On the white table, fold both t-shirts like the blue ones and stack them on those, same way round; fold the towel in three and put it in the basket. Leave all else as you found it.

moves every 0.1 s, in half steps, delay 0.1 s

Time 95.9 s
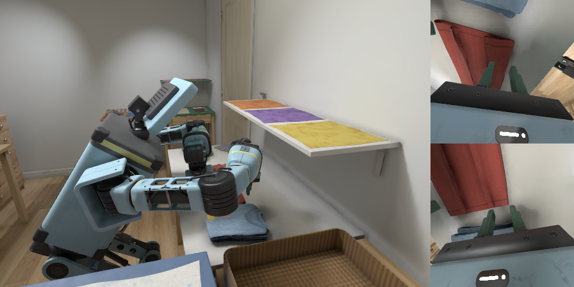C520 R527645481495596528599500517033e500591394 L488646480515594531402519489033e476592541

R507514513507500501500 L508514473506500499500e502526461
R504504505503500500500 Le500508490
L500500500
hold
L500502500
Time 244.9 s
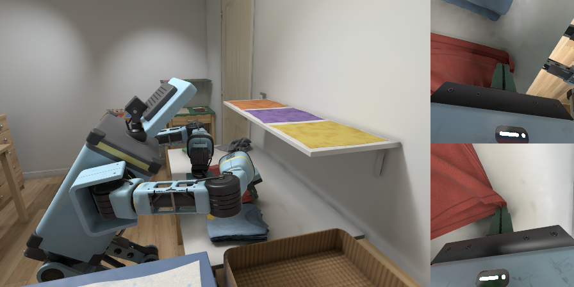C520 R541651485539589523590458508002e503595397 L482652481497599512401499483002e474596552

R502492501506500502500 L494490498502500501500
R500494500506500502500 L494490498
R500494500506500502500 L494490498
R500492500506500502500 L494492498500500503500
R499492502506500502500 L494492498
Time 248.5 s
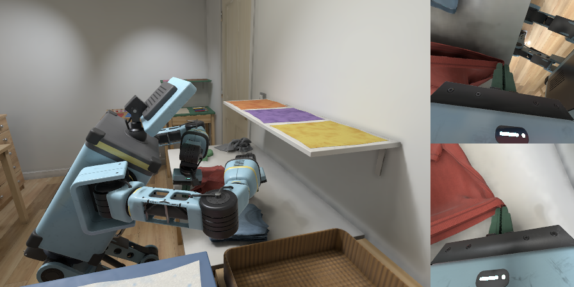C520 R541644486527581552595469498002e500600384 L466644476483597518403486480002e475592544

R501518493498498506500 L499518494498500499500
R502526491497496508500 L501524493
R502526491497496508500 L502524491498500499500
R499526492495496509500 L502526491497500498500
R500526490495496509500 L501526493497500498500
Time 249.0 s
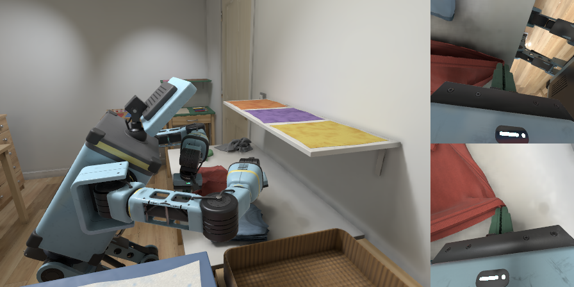C520 R541650484520584551597476502002e500603384 L466650474485597516403488481002e475596542

R502524491497496508500 L501522493
R501520493496496505500 L499520494498500499500
R501510496498498503500 L500512497
R501504498 L498504499
L498500499500500500500
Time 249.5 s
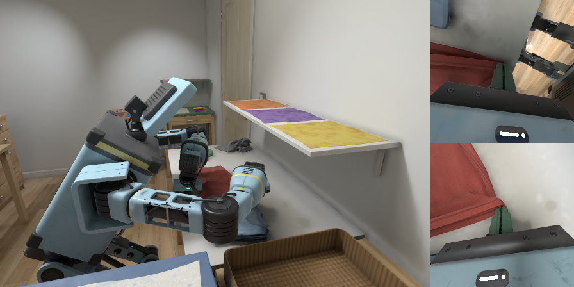C520 R541654482515586549598480506002e500605385 L467655473486598515402489481002e476598542

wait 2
L500500500
L500498500
L503490500498500499500
L506480502498502496500
L510476503498502496500
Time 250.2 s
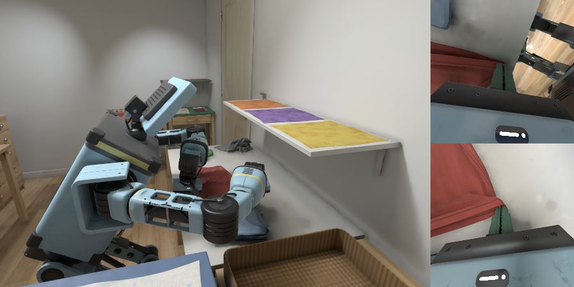C520 R541654482515586549598480506002e500605385 L467653473487598515402490481002e475597542

L513476503497500498500
L515478504497500498500
L518480503496502495500
L522482504
L525484504498500496500
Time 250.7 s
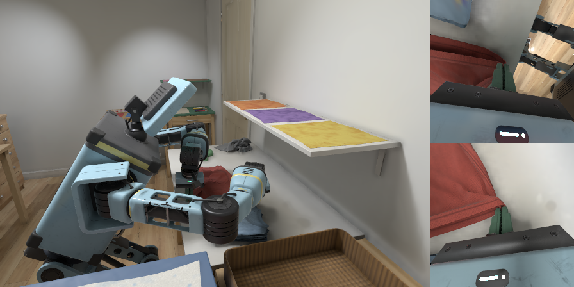C520 R541654482515586549598480506002e500605385 L471647474492599512402494483002e475594545

L530486503498500496500
L535486504498500496500
L535490504498500496500
L535496504498500496500e498490506
L533502503498500496500
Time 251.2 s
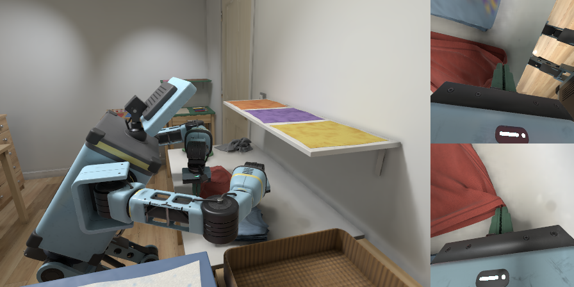C520 R541654482515586549598480505002e501605385 L480643475495599510402497483002e474592546

L533508503500500497500
L532512502501500496500
L530516500
L526518500500502497500
L522518502
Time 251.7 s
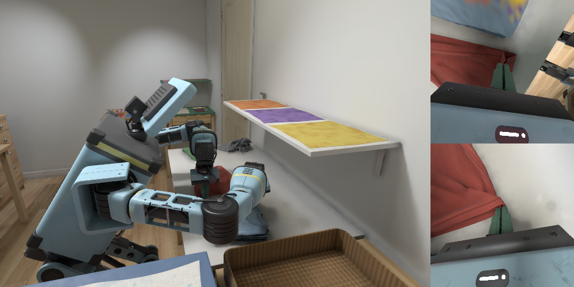C520 R541654482515586549598480505002e501605385 L489646475498599510401500483002e475594546

L519520502
L514522501
L511522499
L510520500
L504512501
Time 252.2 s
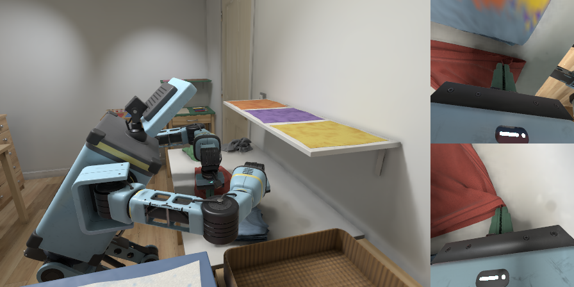C520 R541654482515586549598480505002e501605385 L493652476498599510401500484002e475597545

L502504501
hold
L500500500
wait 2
L506500499
L510500500500498500500
L514502501
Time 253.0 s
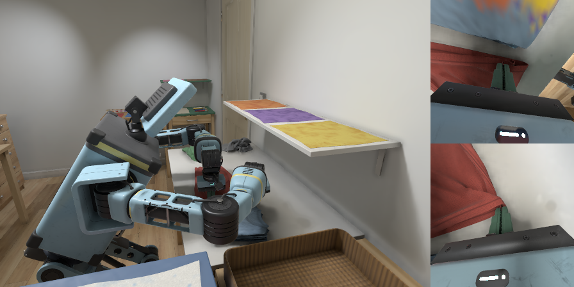C520 R541654482515586549598480505002e501605385 L494653476499599510401500484002e475597545

L514502501
L514502501
L513502500
L507500501
hold
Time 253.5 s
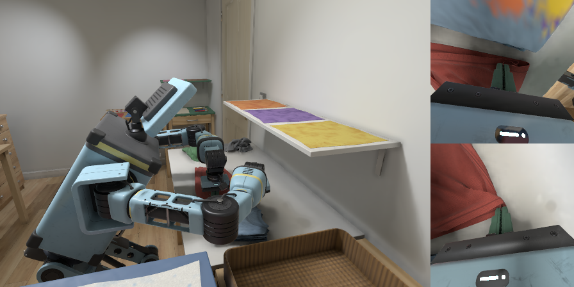C520 R541654482515586549598480505002e501605385 L498654476498599510401500483002e475598544

hold
L501490498500500500515
L501476498500500500517
L500458500497500498500e496472505
L499448504496500499500
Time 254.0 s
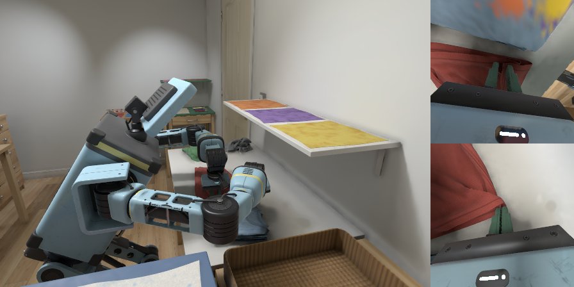C520 R541654482515586549598480505002e501605385 L498650476498600510401500483019e475595545

L497454513494504501500
L496466522496510499500
L493470535496512499500
L489472550497512500503
L485476562497514500500
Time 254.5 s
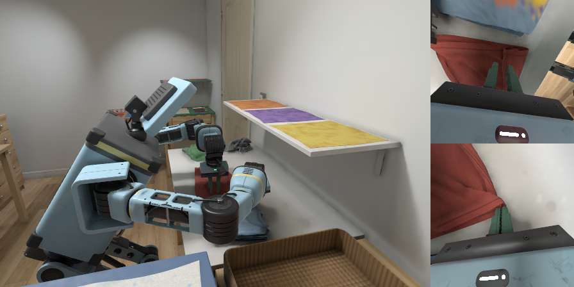C520 R541654482515586549598480505002e501605385 L497639482500600505401500490021e473591554

L485478569497514500500e478492571
L484482573496514502500e472496575
L485486575496514502500e468504577
L489492573497516500500e469504567
L491498567497516500500
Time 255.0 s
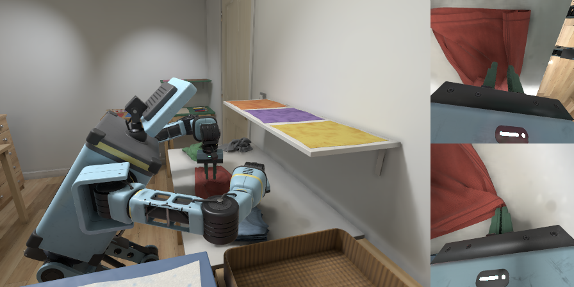C520 R541654482515586549598480505002e501605385 L493634502500600501400500504022e465591575

L492502562499516502500
L493504561500516500500
L495508559500516500500
L494512556502516501500
L496516555502516501500
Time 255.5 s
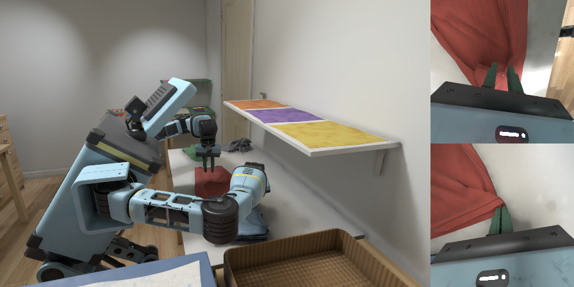C520 R541654482515586549598480505002e501605385 L491635519500600500402500519022e456595588

L497516553500516500500
L498518549500514500500e469508534
L498518542500512500500
L499510524
hold
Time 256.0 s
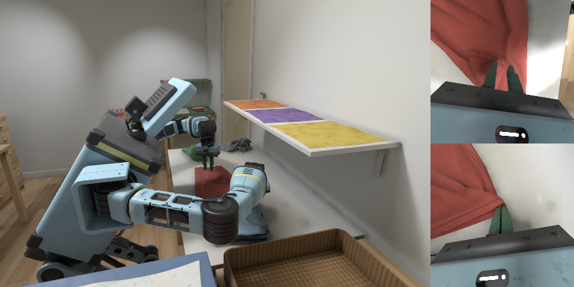C520 R541654482515586549598480505002e501605385 L490640532500600500405500532022e449598597

L500500500
hold
L500502500
L502508504
L504514511
L506518512
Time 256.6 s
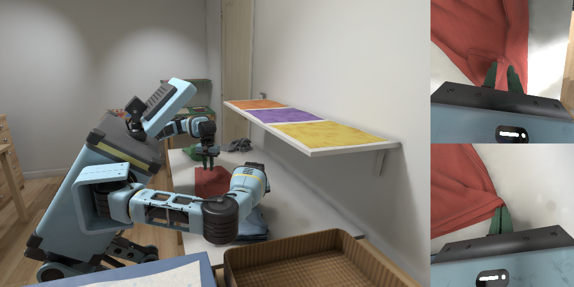C520 R541654482515586549598480505002e501605385 L490641533500600500405500532022e448599597

L504520511
L504522511502502501500
L504524511
L503524510
L501524506
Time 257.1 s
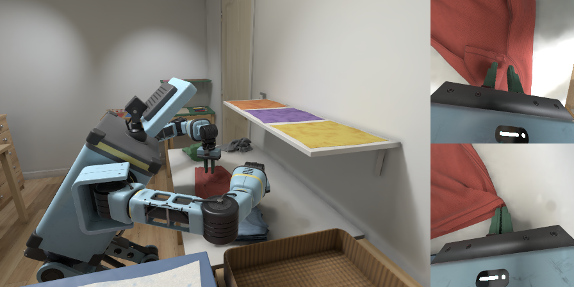C520 R541654482515586549598480505002e501605385 L491647536499600501406499533022e447602598

L500524503
L499524502
L499522502
L500518500
L500512500
